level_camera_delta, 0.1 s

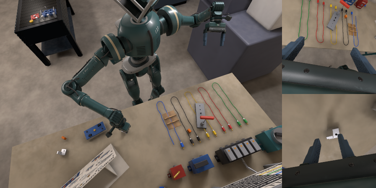R -180 940 280, 1 100 -1, -91 1 42, 41. L 406 704 746, -5 68 -73, -96 -23 -15, 110. Base. Camera 1025, -6 87 50, 100 7 0

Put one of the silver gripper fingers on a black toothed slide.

R500500501500500501497 L500500500
